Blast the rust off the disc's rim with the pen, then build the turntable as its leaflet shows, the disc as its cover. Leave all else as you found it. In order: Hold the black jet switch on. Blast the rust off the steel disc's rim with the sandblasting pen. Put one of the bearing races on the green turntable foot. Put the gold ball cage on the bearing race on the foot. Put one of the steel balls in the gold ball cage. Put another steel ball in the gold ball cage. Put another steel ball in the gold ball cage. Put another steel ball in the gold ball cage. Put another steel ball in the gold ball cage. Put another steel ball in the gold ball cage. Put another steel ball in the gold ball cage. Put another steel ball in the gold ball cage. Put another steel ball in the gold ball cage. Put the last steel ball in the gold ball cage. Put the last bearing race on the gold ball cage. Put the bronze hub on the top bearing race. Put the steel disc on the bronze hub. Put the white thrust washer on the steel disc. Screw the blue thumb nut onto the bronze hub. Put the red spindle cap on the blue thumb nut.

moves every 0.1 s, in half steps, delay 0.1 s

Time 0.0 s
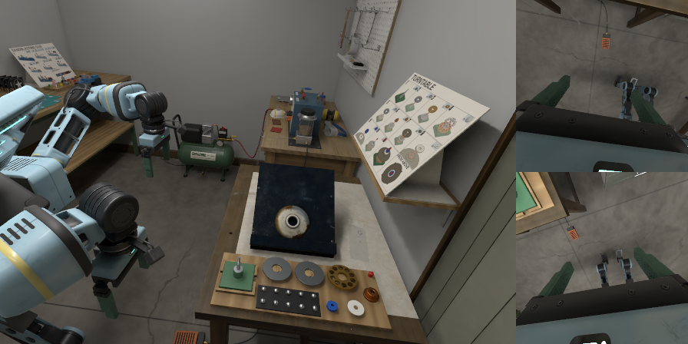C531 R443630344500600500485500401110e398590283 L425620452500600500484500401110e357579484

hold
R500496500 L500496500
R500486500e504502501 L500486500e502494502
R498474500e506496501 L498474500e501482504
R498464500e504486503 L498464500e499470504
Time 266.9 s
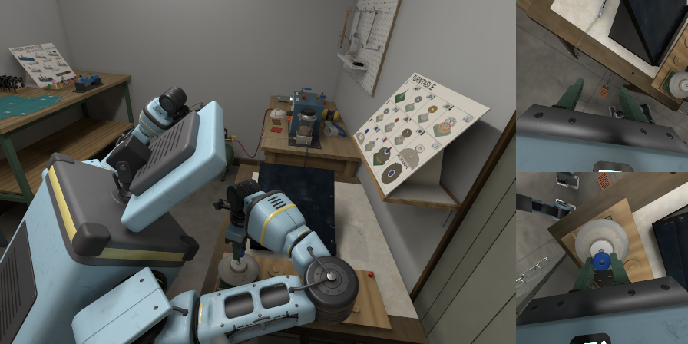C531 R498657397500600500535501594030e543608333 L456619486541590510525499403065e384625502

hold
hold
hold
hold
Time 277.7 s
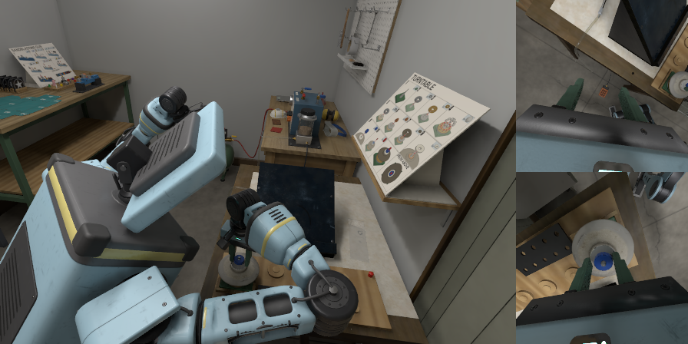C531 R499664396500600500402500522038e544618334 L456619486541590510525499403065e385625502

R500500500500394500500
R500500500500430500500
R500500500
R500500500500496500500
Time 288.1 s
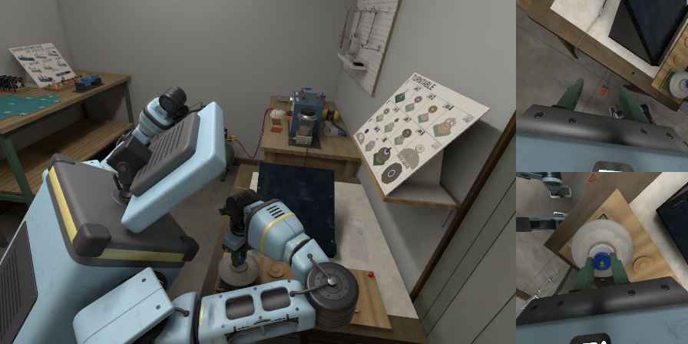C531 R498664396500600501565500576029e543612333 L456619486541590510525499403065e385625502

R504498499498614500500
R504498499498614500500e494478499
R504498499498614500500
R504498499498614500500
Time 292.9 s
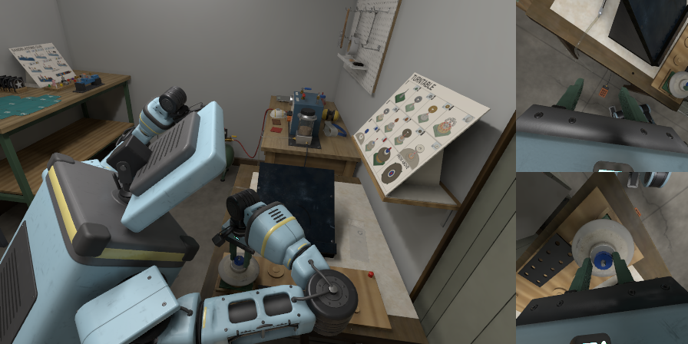C531 R499664396500600500414500551038e544618334 L456619486541590510525499403065e385625502

R500500500500388502500
R500500500500390500500
R500502500500424500500
hold
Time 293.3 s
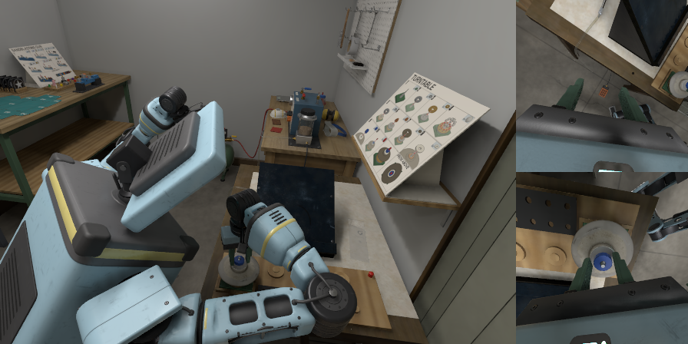C531 R499664396500600500407500464038e544621335 L456619486541590510525499403065e385625502

R500502500500494500500
hold
R500500500
R500500500500502500484
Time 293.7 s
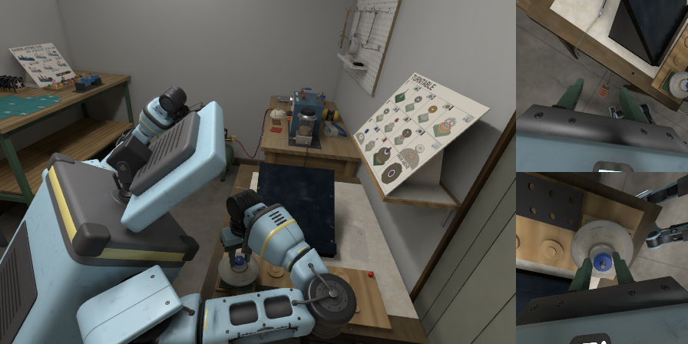C531 R499665396500600500409500458038e544622335 L456619486541590510525499403065e385625502

hold
hold
hold
R502500500502502500500
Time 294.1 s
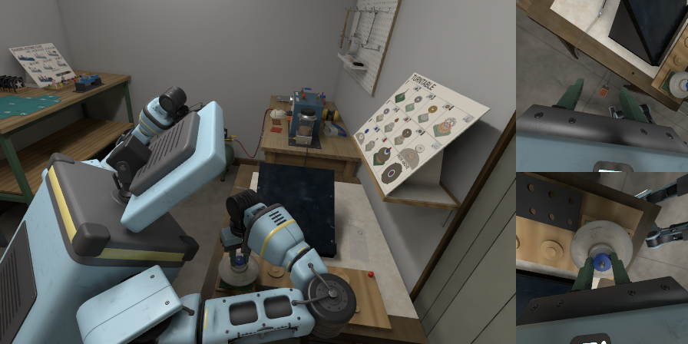C531 R499665396500600500409500459031e544622335 L456619486541590510525499403065e385625502

R502500500500538500500e501492496
R502500500500582498500
R502500500500606498500e498482498
R504500501500612500500
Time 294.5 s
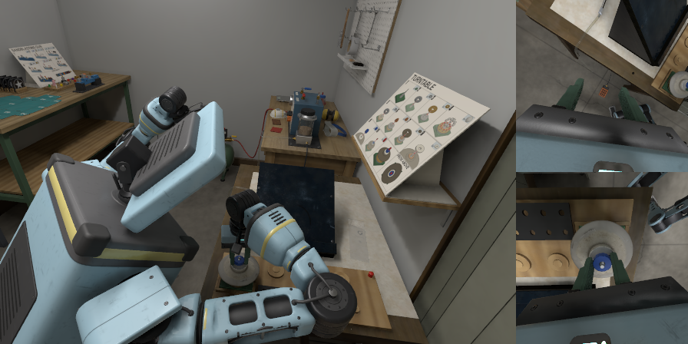C531 R498665396500600500401500486031e544621334 L456619486541590510525499403065e385625502

R504500501500614498500
R504500501498616498500e498480500
R504500501498614500500
R506500501498614498500
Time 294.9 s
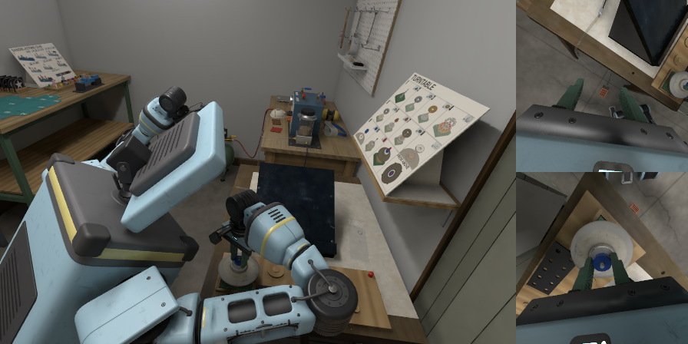C531 R498665396499600500423499563031e544618334 L456619486541590510525499403065e385625502

R506498501498614498500e498482498
R506498501498616498500
R506498499498616498500
R506498499498614498500e496484499
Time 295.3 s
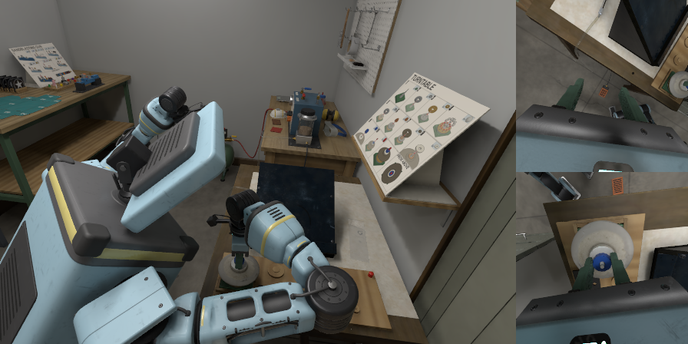C531 R498665396499600501505499600031e544615333 L456619486541590510525499403065e385625502

R506498499498614498500
R506498497498614500500e494476497
R506498497498614500500
R504498497496614499500
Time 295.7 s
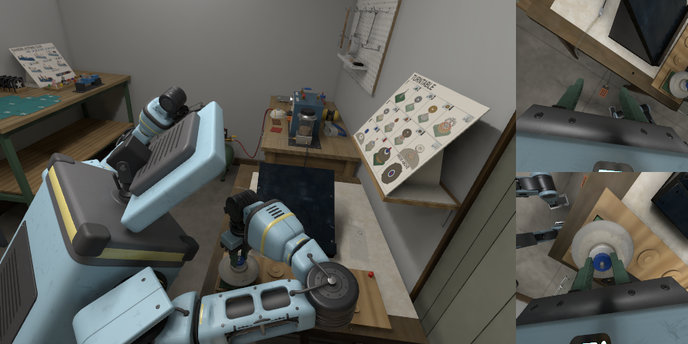C531 R498665396500600501577500563031e543611333 L456619486541590510525499403065e385625502

R504498497496614499500e496480499
R504498497498614500500
R504498497498616500500
R503498496498616500500e497480496
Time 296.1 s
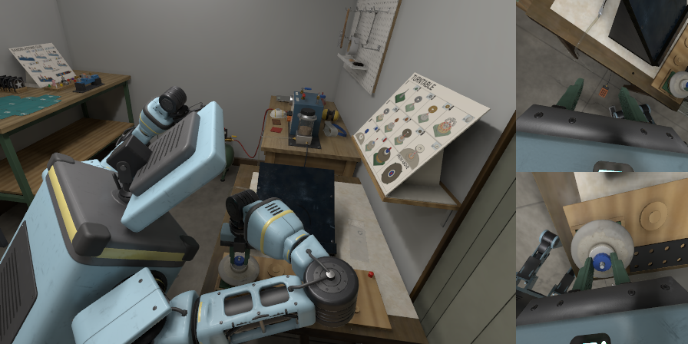C531 R498665396500600501600500496031e543608332 L456619486541590510525499403065e385625502

R503498496498614500500
R503498496500614502500e493478495
R503498496500614500500
R500498498500614500500
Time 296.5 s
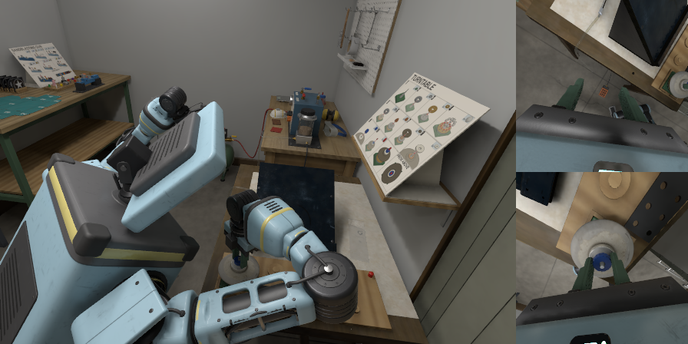C531 R499665396500600500555500417031e542604332 L456619486541591510525499403065e385625502

R500498498500614500500e494480497
R500498498500612500500
R500496498500612500500e493476495
R500496500500610500500
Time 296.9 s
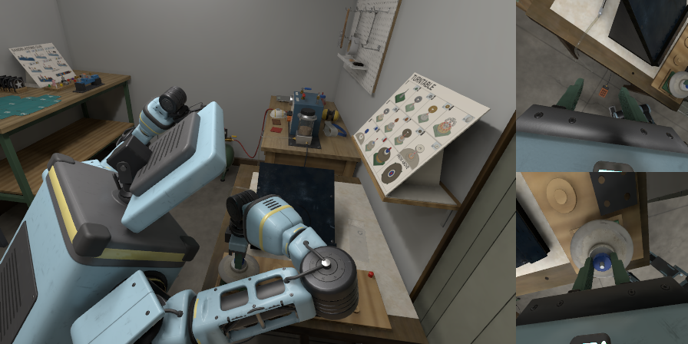C531 R499665396500600500475500403031e541600331 L456619486541590510525499403065e385625502

R500496500500576500500
R500496500500532500500
hold
hold
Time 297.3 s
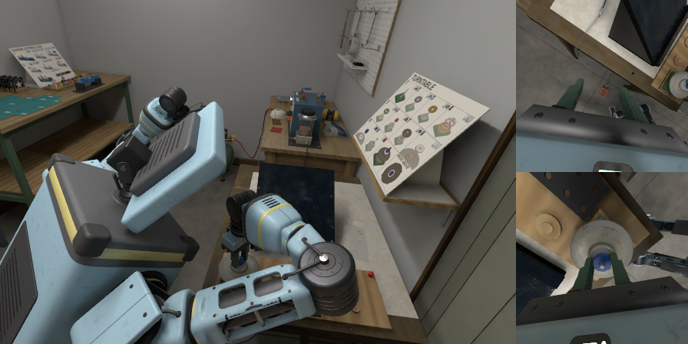C531 R499665396500600500436500423031e540597331 L456619486541591510525499403065e385625502

hold
hold
hold
R502494500
